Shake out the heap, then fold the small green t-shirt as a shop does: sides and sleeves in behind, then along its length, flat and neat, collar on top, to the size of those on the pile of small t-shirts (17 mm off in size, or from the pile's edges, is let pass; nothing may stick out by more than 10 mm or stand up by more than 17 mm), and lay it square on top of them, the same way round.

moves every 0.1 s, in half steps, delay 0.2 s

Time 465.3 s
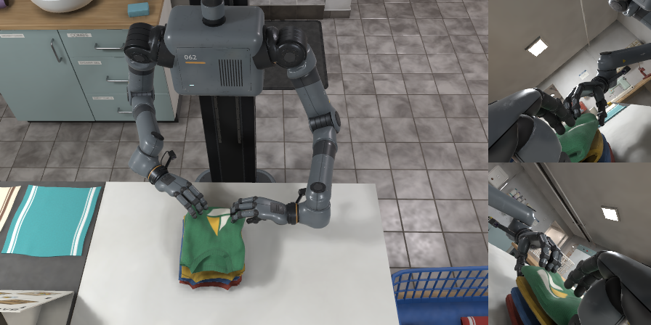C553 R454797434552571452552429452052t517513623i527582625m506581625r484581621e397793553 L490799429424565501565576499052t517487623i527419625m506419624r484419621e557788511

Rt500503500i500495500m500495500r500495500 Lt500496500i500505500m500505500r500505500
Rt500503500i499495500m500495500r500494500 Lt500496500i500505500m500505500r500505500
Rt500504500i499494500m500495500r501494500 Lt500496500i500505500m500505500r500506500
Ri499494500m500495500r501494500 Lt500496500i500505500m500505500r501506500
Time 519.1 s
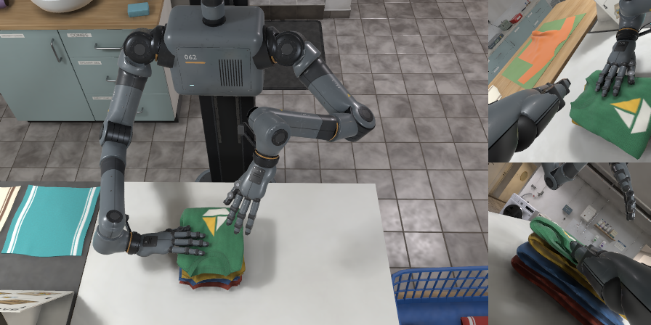C553 R442816407549587500587451499028t558603574i533643596m506654601r478644597e389778491 L497764421507599512548486587029t558397574i533357597m506347601r478356597e573755481

R500464504
R501464514t499500500
R502470526m500500499
R503480538
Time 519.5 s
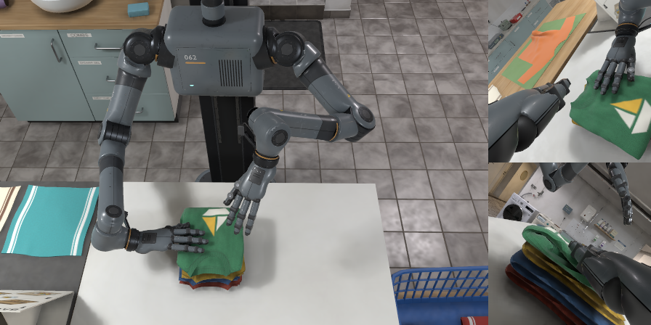C553 R442811408549587499587451499028t558603574i533642597m506652602r478644597e387778492 L497764421507599512548486587029t558397574i533357597m506347601r478356597e573755481

R505490546
R505504546
R505518541
R504528531
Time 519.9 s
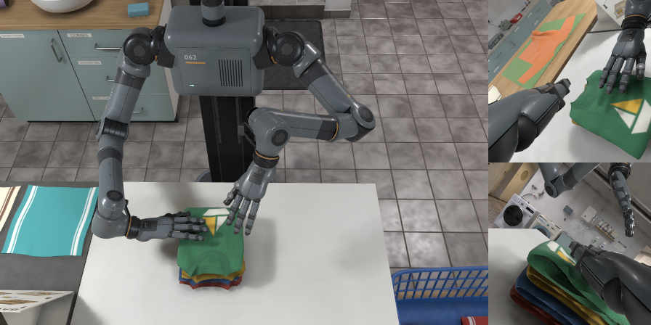C553 R443806415548588499588452499028t557603574i533642597m506652601r478644597e384781499 L497764421507599512548486587029t558397574i533357597m506347601r478356597e573755481

R502534517
R501534507
R501532503
R500520500
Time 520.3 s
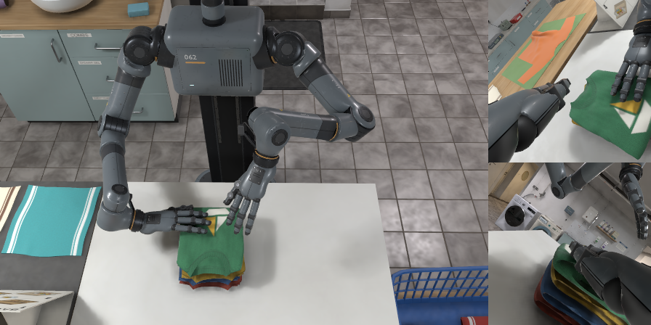C553 R444811422548588499588452499028t557603574i533642597m506652601r478644597e383784505 L497764421507599512548486587029t558397574i533357597m506347601r478356597e573755480

R500508500t501500500
hold
Ri500501500
Rr500499500
